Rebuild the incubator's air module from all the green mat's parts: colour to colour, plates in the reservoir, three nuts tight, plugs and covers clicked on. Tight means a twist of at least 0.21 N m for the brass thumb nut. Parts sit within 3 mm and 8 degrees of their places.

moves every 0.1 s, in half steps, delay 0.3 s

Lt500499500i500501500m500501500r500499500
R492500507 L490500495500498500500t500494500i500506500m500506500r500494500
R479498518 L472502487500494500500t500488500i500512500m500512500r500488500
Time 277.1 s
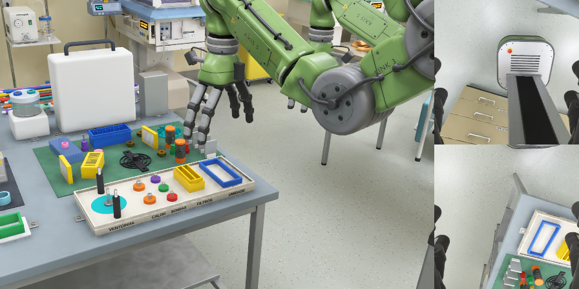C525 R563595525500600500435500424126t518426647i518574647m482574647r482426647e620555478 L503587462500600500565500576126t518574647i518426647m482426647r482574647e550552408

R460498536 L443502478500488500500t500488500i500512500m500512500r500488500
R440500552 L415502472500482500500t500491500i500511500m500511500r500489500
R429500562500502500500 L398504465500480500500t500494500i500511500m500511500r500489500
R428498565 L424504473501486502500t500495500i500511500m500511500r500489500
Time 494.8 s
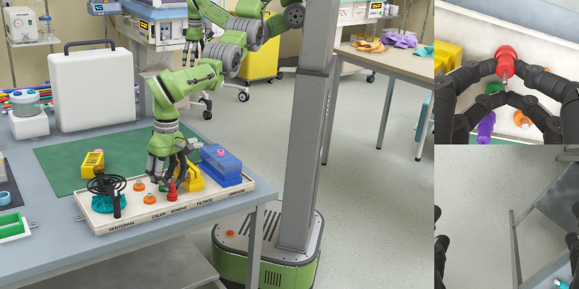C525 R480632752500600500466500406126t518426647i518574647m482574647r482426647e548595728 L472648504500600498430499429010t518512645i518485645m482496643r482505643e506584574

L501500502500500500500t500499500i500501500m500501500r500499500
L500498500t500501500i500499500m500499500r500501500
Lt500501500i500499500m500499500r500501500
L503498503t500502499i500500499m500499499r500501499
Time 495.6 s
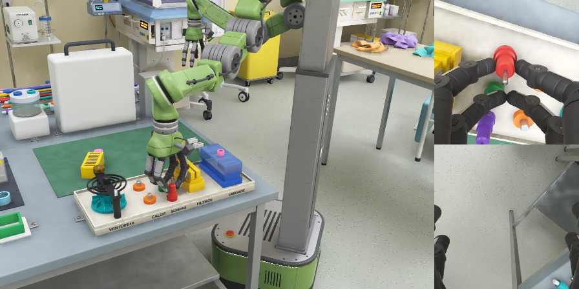C525 R480632751501600500466500406126t518426647i518574647m482574647r482426647e548595728 L472647504500600498430499429016t518515646i518482646m482493643r482508643e506585575

L502420523500474500500m500493502r500507502
L502440551500442500500t500500501m500496501
L502472574502414499500
L503494582503402501500
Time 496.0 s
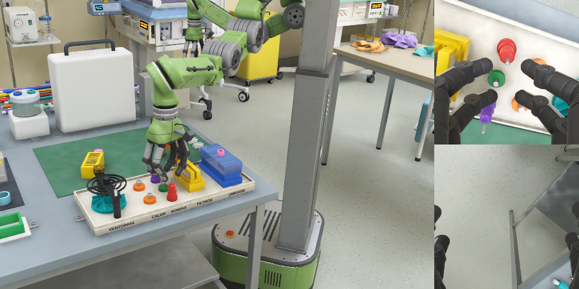C525 R480632751501600500466500406126t518426647i518574647m482574647r482426647e548595728 L472637506500600498434498425027t519521646i518478647m482482646r482518646e506582575

L501502583503400501500
L503506582504400500500
L503506582503400501500
L501506583502400499500
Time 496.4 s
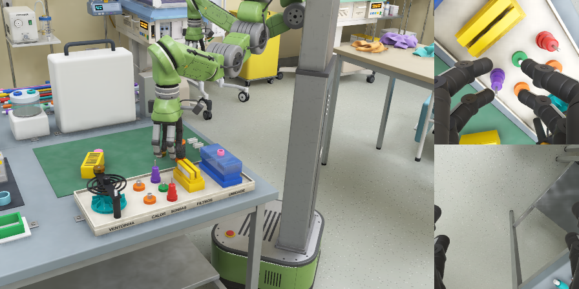C525 R480632751501600500466500406126t518426647i518574647m482574647r482426647e548595728 L472631521501600498491498400027t518521647i518478647m482479646r482521646e508587585

L502506585503400501500
L502506585503400501500
L503506584503398501500
L503506582503398501500
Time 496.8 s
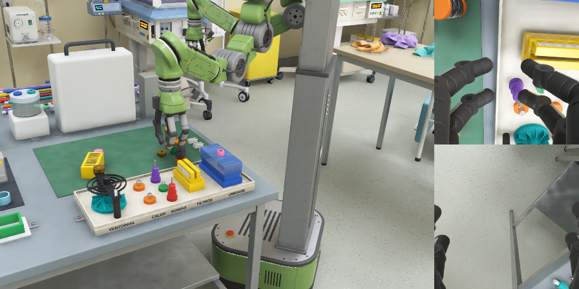C525 R480632751501600500466500406126t518426647i518574647m482574647r482426647e548595728 L472632539501600499562498421027t518521647i518478647m482479646r482521646e512594598

L503506582503400501500
L502512580502404499500
L502518574502414499500
L502522552500438500500
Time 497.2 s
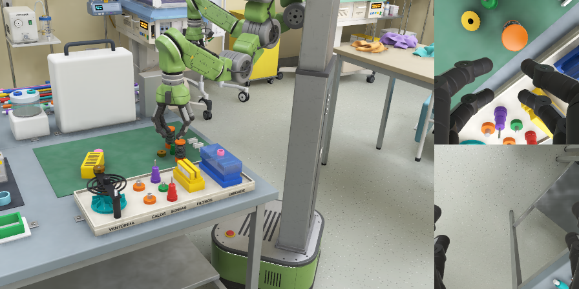C525 R480632751501600500466500406126t518426647i518574647m482574647r482426647e548595728 L472633557500600499599500486027t518521647i518478647m482479646r482521646e517599610

L503526531501462502500
L503518514503482501500
hold
hold
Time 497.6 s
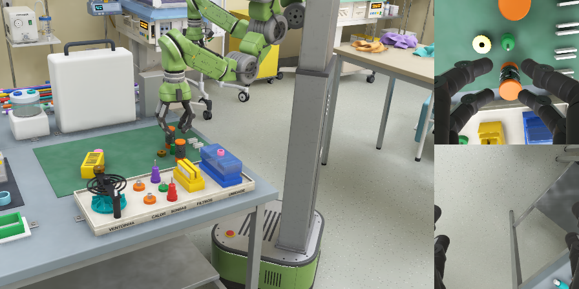C525 R480632752501600500466500406126t518426647i518574647m482574647r482426647e548595728 L472637570500600499592500540027t518521647i518478647m482479646r482521646e523602620

L502500499500500500500
hold
L503498501
L503500501
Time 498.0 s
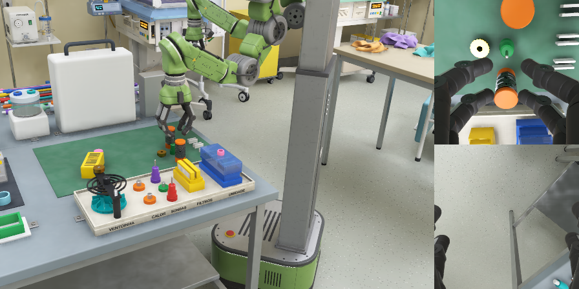C525 R480632751501600500466500406126t518426647i518574647m482574647r482426647e548595728 L472639571500600500589500545027t518521647i518478647m482479646r482521646e524604621

L502518499
L502536499e506516504
L503550501e510514509
Re500498500 L503554501e510520509
L503544501
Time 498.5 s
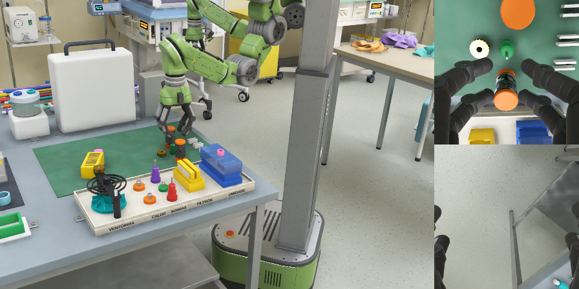C525 R480632751501600500466500406126t518426647i518574647m482574647r482426647e548595728 L472641571500600500589500545027t518521647i518478647m482479646r482521646e524606621

L502528499
L502512499
L503504501501500502500
hold
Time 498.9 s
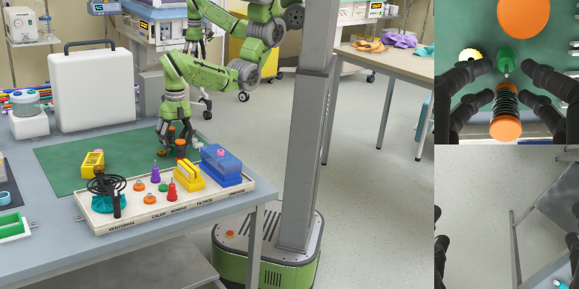C525 R480632751501600500466500406126t518426647i518574647m482574647r482426647e548594728 L472652571501600500589499545027t518521647i518478647m482479646r482521646e526610622

hold
Lt500497500i500504499m500502500r500498500
Lt500495500i500506499m500504500r500496500
Lt500495500
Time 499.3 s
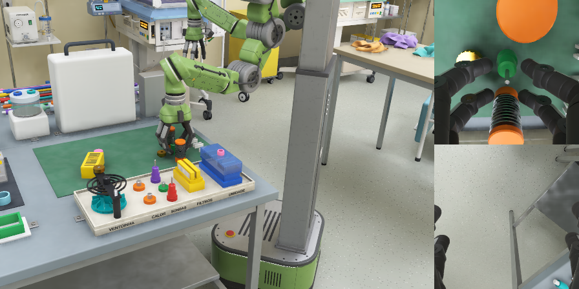C525 R480632751501600500466500406126t518426647i518574647m482574647r482426647e548594728 L472654571500600500589500545027t518521647i518478647m482479646r482521646e526610623

Lt500495500i500505500m500504500r500496500
Lt500495500i500504500m500504500r500496500
Lt500495500i500504500m500504500r500496500
Lt500500499i500499500m500504501r500496501
Lt500501499m500504500r500496500
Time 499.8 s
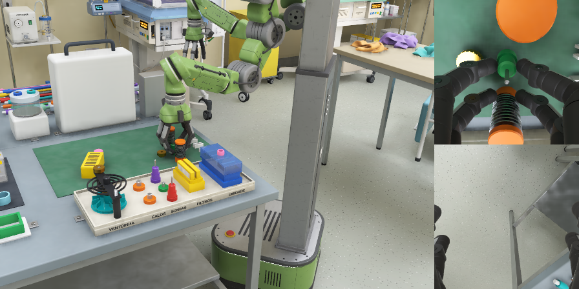C525 R480632751501600500466500406126t518426647i518574647m482574647r482426647e548594728 L472654571500600500589500545016t518516647i518484646m482483646r482517646e526610623

Lt500497499i500503499m500501500r500499500
Lt500485494i500520492m500516492r500484492
Lt500476489i500532484m500528484r500472484
Lt500477488i500533482m500527484r500473484
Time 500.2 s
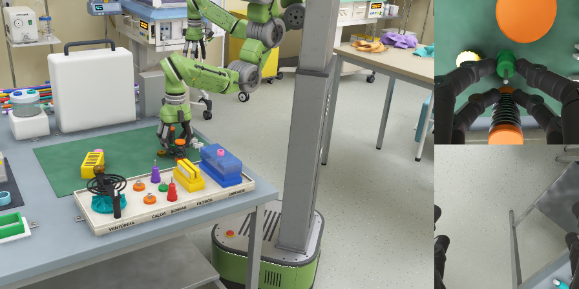C525 R480632751501600500466500406126t518426647i518574647m482574647r482426647e548594728 L472653571500600500589500545016t518515647i518483647m482487647r482513647e526610623

L502494499m500521488r500479488
L502478499t500478489m500521488r500479488
L502456499i500534482m500522487r500478487
L502426499t500477488i500534481m500523486
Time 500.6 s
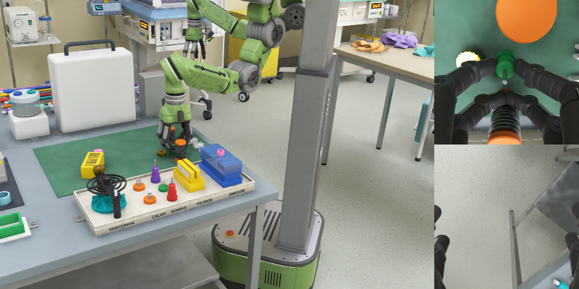C525 R480632751501600500466500406126t518426647i518574647m482574647r482426647e548594728 L472654571500600500589500545011t518512646i518485646m482495643r482505643e526610623

L500404489500506500500t500476488i500535480r500477486
L498414454500528500500t500474486i500538477m500527483r500474483
L495436417500548500500t500471483i500542473m500530479r500470479
L491464390499562498500i500543472m500531478r500469478
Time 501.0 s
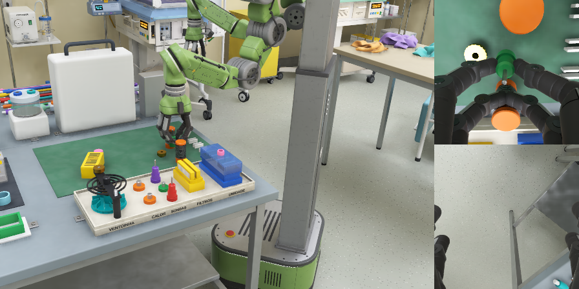C525 R480632751501600500466500406126t518426647i518574647m482574647r482426647e548594728 L472644571500600500589500545011t518512646i518485646m482495643r482505643e525606622

L489488378499570498500t500471482
L490498376498572501500
L490500376499572503500
L491500378498572501500
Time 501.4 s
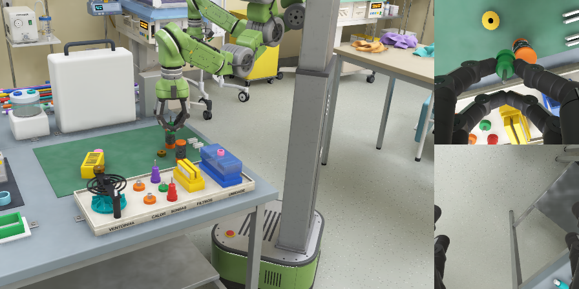C525 R480632752501600500466500406126t518426647i518574647m482574647r482426647e548594728 L471630555500600500599500514011t518512646i518485646m482495643r482505643e517593610

L492504379496570501500
L491526395497562503500
L492548415497550503500
L496554450494530502500
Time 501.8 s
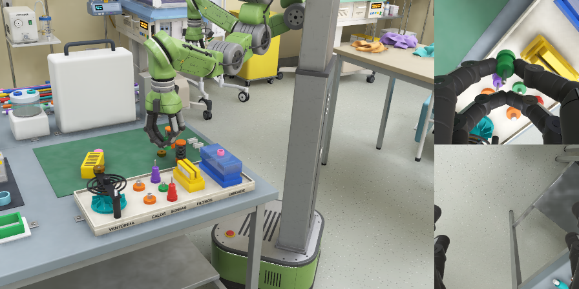C525 R480632751501600500466500406126t518426647i518574647m482574647r482426647e548594728 L468630528501600502592500461010t518511646i518485646m482495643r482505643e508586590

L500546483
L502526499
L501508504
hold
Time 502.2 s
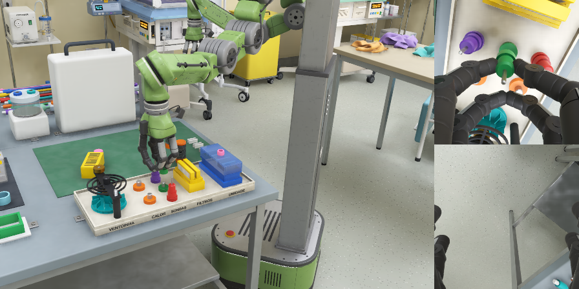C525 R480632751501600500466500406126t518426647i518574647m482574647r482426647e548594728 L466639510501600501572500430010t518511646i518485646m482495643r482505643e503582576

hold
L501502497503500503500
L503504497506500504500
L504508499505500502500
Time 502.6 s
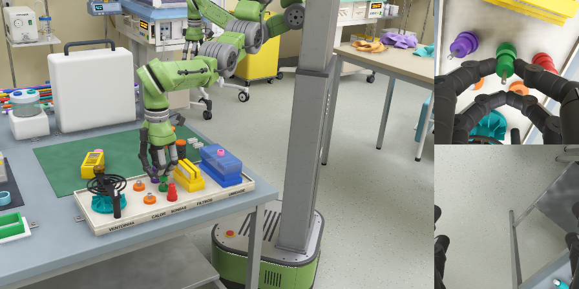C525 R480632752501600500466500406126t518426647i518574647m482574647r482426647e548594728 L466642510500600500571500430010t518511646i518485646m482495643r482505643e503584577

L503510501
L503512501
L503512501
L503512501
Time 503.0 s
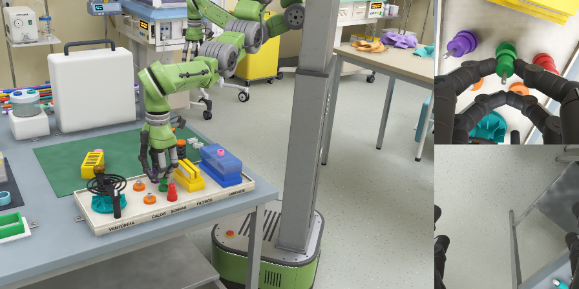C525 R480632751501600500466500406126t518426647i518574647m482574647r482426647e548594728 L466644509499600503571503430010t518511646i518485646m482495643r482505643e504583575

L503514501
L503518503
L503520503
L504522505
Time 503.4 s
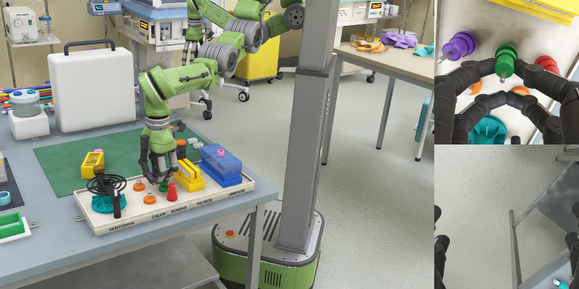C525 R480632751501600500466500406126t518426647i518574647m482574647r482426647e548594728 L466646509498600503571503430010t518511646i518485646m482495643r482505643e503584575

L506526504
L506526504
hold
hold
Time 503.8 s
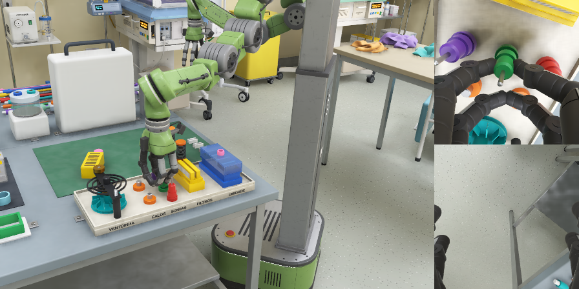C525 R480632752501600500466500406126t518426647i518574647m482574647r482426647e548594728 L466647509498600503571503430010t518511645i518484646m482495643r482505643e503585575

hold
L503508501t500485493i500524490m500517491r500483491
L500500500t500501500i500501500m500501500r500499500
L500498500i500499500m500499500r500501500
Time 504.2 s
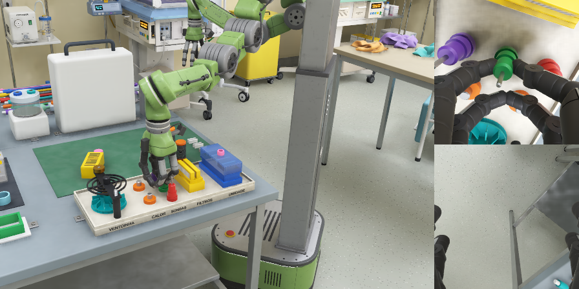C525 R480632752501600500466500406126t518426647i518574647m482574647r482426647e548594728 L466648509498600503571503430009t518511645i518485646m482495643r482505643e503585575

Lt500501500i500499500m500499500r500501500
L503496501t500501499i500499499m500499499r500501499
L503492501t500502500m500498500r500502500
L503478501t500509500i500493499m500488501r500512501
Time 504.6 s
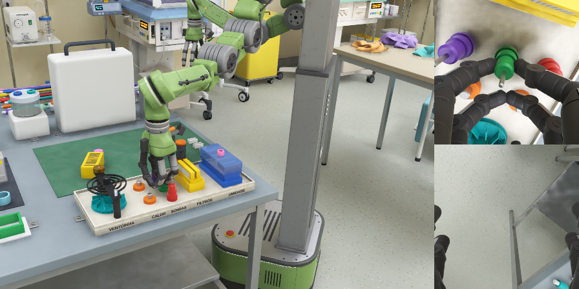C525 R480632751501600500466500406126t518426647i518574647m482574647r482426647e548594728 L466648509499600503571503430014t519513646i518483647m482493644r482506644e503585575

L501458502t500512501i500488500m500484503r500516503
L496430508501504502500i500490501m500485503r500515503
L486414520501512502500i500496501m500490502r500510502
L459436549500532500500i500501501
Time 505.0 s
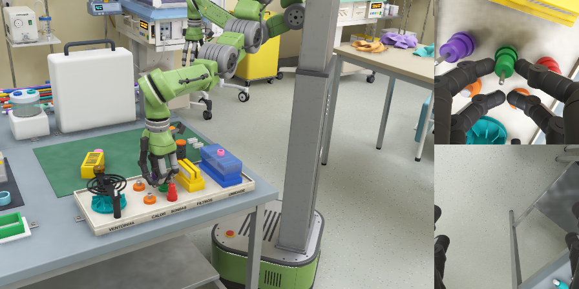C525 R480632751501600500466500406126t518426647i518574647m482574647r482426647e548594728 L466646509499600503571503430019t519516645i518481646m482490644r482510644e503584575

L431472579499550498500i500502500m500497500r500503500
L417496593499556498500
L415510593500558500500r500501500
L417518593500558500500
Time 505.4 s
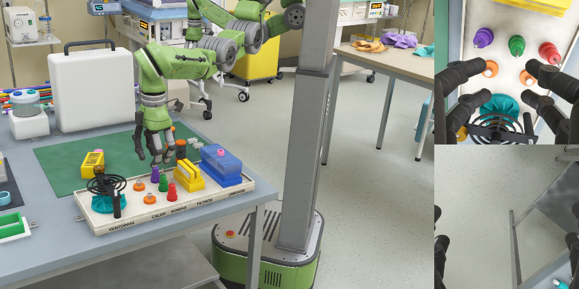C525 R480632751501600500466500406126t518426647i518574647m482574647r482426647e548594728 L461632514498600503562503422038t519526646i518472647m482475646r482525646e502580578

L420520589500558500500
L420522589498558501500
L421526591499556503500e468504540
L421530591499556503500
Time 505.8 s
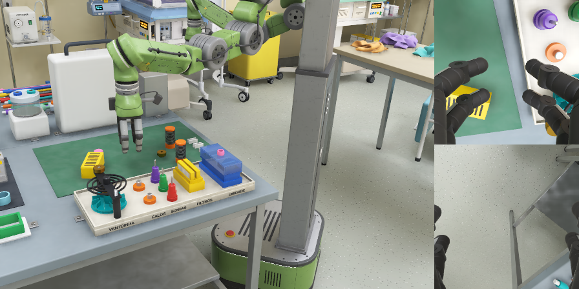C525 R480632751501600500466500406126t518426647i518574647m482574647r482426647e548594728 L442633534500600502523502403037t519526646i518473647m482474646r482526646e495582589

L422532589499556503500
L426536583499552503500
L432538576501546502500
L454536553501532502500
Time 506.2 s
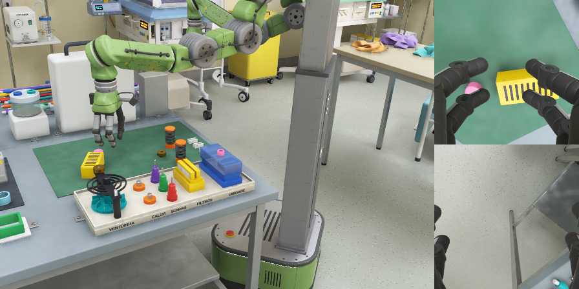C525 R480632751501600500466500406126t518426647i518574647m482574647r482426647e548594728 L424639554501600501480501402037t519526646i518473647m482474646r482526646e487583598

L474532529499518503500
L492520512499508503500
L501504502501502502500
hold
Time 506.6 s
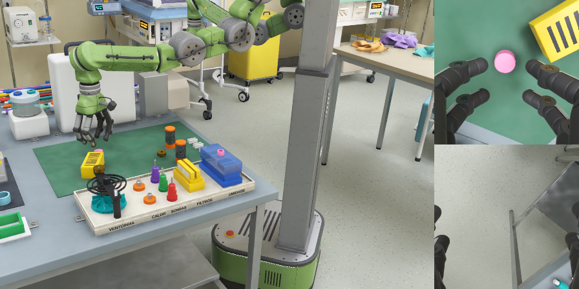C525 R480632751501600500466500406126t518426647i518574647m482574647r482426647e549594728 L410648570501600500448501415037t519526646i518473647m482474646r482526646e479584603

L502496499
L503500501
L503510501
L503522501
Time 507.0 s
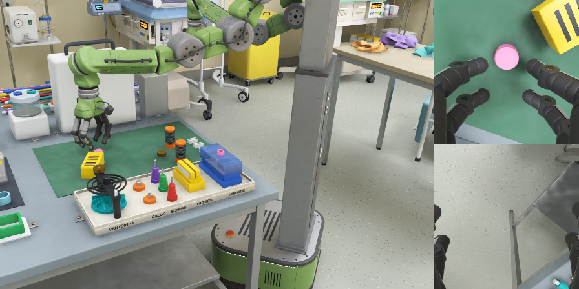C525 R480632751501600500466500406126t518426647i518574647m482574647r482426647e549594728 L409651571500600500445500417037t519526646i518473647m482474646r482526646e479584604

L503524501
L503520501
L503512501
hold
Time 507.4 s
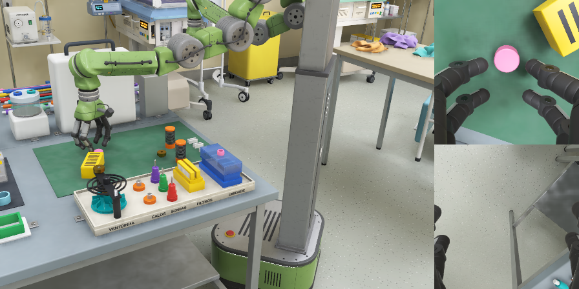C525 R480632751501600500466500406126t518426647i518574647m482574647r482426647e548594728 L409653571500600500445500417037t519526646i518473647m482474646r482526646e479585604

hold
hold
Lt500495500i500506500m500505500r500495500
Lt500490500i500512500m500511500r500489500
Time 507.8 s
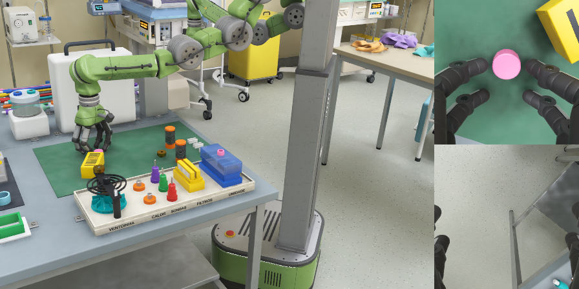C525 R480632751501600500466500406126t518426647i518574647m482574647r482426647e549594728 L409657571500600500445500416037t519526646i518473647m482474646r482526646e478586604

Lt500489500i500512500m500512500r500489500
Lt500495500i500505499m500505500r500495500
Lt500496498i500509496m500506497r500494497
Lt500490495i500518492m500512494r500488494
Lt500485493i500524489m500517491r500482491
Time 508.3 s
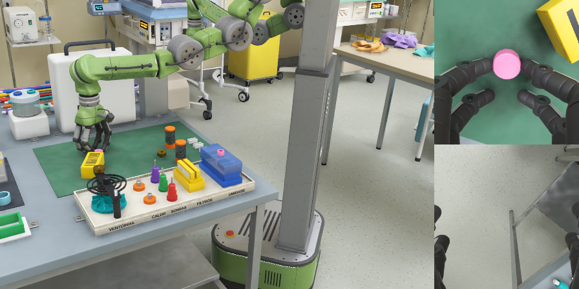C525 R480632751501600500466500406126t518426647i518574647m482574647r482426647e549594728 L409657571500600500445500416024t519520647i518480648m482482647r482518647e478586604

Li500522491m500514494r500486494
L503486501t500483493i500524490m500510496r500490496
L503466501
L517446494500494500500t500483494
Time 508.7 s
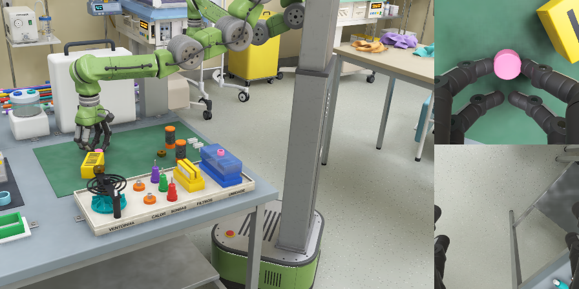C525 R480632751501600500466500406126t518426647i518574647m482574647r482426647e548594728 L409657571500600500445500416022t519519646i518481646m482493642r482507641e478586604

L541430485500486500500
L571434474500478500500
L598452464500468500500
L612468456502462499500
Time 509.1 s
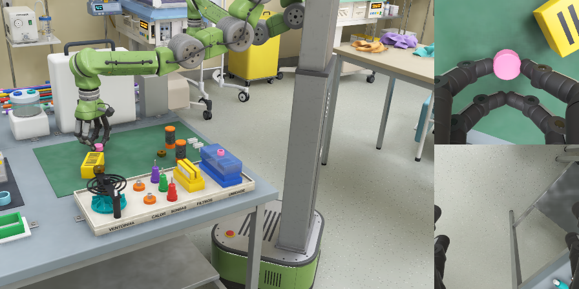C525 R480632751501600500466500406126t518426647i518574647m482574647r482426647e549594728 L410650571500600500447500415021t519519646i518481646m482494642r482506642e480585604

L616476455502462499500
L616478455501462497500
L614478456501462497500
L614478456501462497500
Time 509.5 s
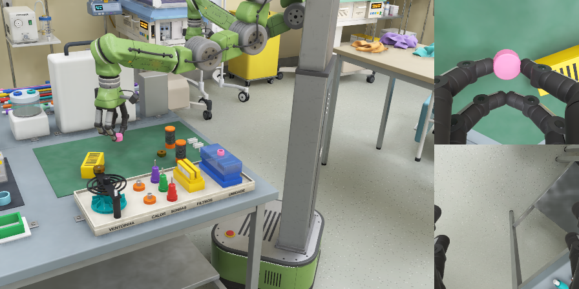C525 R480632751501600500466500406126t518426647i518574647m482574647r482426647e549594728 L429639563498600500466500406021t519519646i518481646m482494642r482506642e494587604

L616478455499462498500
L617478454499460498500
L617478454501460497500
L616480455501462497500
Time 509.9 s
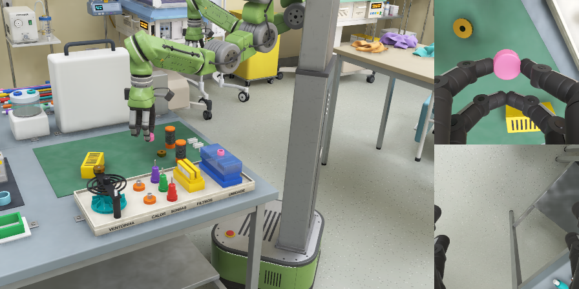C525 R480632751501600500466500406126t518426647i518574647m482574647r482426647e548594728 L453635553498600500494500400021t519519646i518481646m482494642r482506642e508589605

L616480455501462497500
L614484456501462497500
L610494457501464497500t500483493i500523491
L588508467499470498500
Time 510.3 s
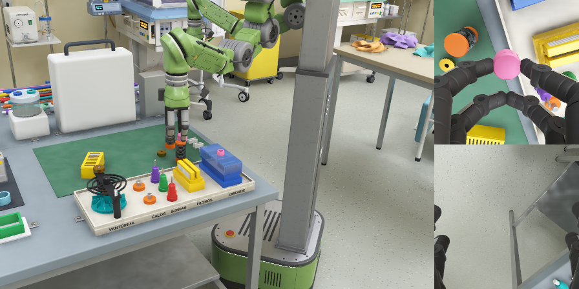C525 R480632751501600500466500406126t518426647i518574647m482574647r482426647e548594728 L478630543498600500524501403021t519519646i518481646m482494642r482506642e518588606

L553524481499482498500
L524524491499492498500
L509512497
L503502501
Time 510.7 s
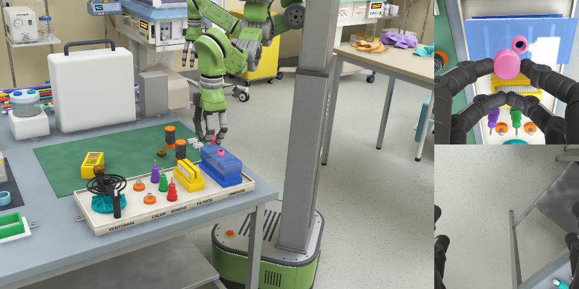C525 R480632751501600500466500406126t518426647i518574647m482574647r482426647e548594728 L500629534498600500548501412021t519519646i518481646m482494642r482506642e524588604

hold
hold
L503502501496500495500
L500504500495500491500
